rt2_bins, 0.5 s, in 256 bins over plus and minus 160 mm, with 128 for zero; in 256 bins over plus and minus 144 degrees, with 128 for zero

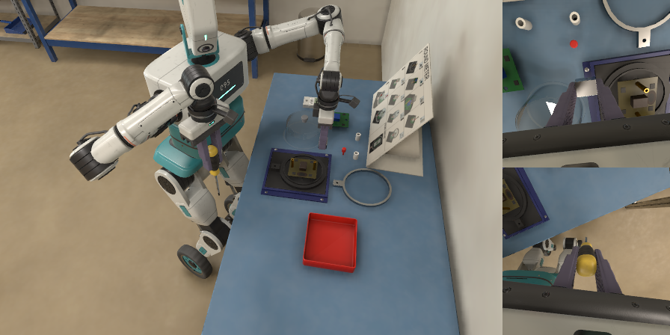R 320 -270 288, 0 1 -100, -11 -99 -1, 29. L 437 163 70, 0 -1 -100, 42 -91 1, 37. Base. Camera 852 -764 1057, -42 52 -75, 81 59 -5

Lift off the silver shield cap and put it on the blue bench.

0 128 128 128 128 128 128 255 132 188 95 128 128 128 255 128 128 128
